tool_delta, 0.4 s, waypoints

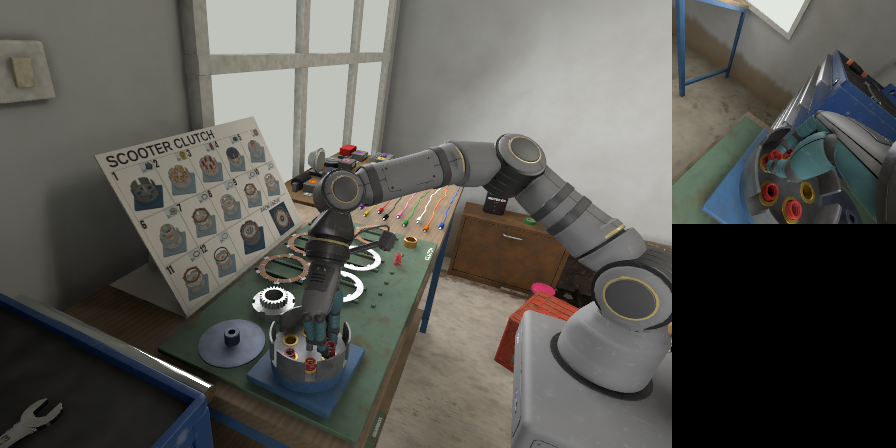R 18 389 392, 19 98 -9, -44 0 -90, 4, tips 14 28 105, 13 51 106, 6 37 54. Base. Camera 1279, 3 45 89, 100 -7 0

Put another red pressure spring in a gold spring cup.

R498499505500500500501t500499500i500501500m500500500 B500500500
